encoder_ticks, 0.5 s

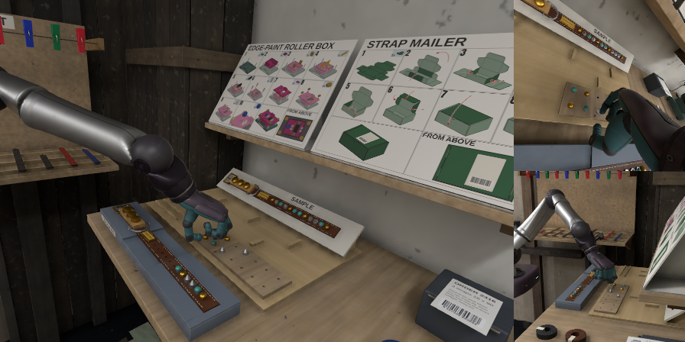R joints -43 45 -82 105 -110 -43 140, 558 -130 44, 0 0 -100, 90 -43 0, 11, tips 18 28 106, 17 65 108, 6 44 73, -10 41 63, -22 40 58. Torso joints 566. Base. Camera 207 -605 402, 69 66 -30, 71 -70 8
1557,2561,1115,3239,797,1564,3646,11,18,28,106,17,65,108,6,44,73,-10,41,63,-22,40,58,566,0,0,2048

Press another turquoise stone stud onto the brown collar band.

1580,2610,1157,3192,822,1575,3689,11,18,28,106,17,65,108,6,44,74,-10,40,66,-22,40,59,566,0,0,2048
